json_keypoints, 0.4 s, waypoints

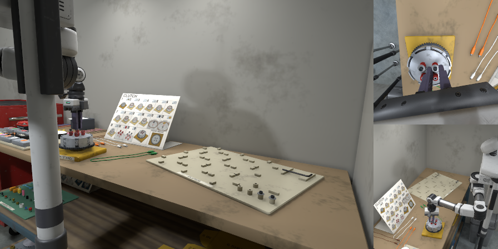R 553 278 123, 0 -1 -100, 96 28 0, 16. Base. Camera -174 -592 299, 90 42 -14, 43 -90 4
{"arm": {"points": [553.1, 279.4, 242.8, 536.2, 273.2, 122.8, 570.6, 283.3, 122.8]}, "base": [0.0, 0.0, 0.000]}

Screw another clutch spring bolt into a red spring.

{"arm": {"points": [551.9, 279.0, 242.8, 545.3, 262.0, 122.9, 561.1, 294.1, 122.8]}, "base": [0.1, 0.0, 0.000]}
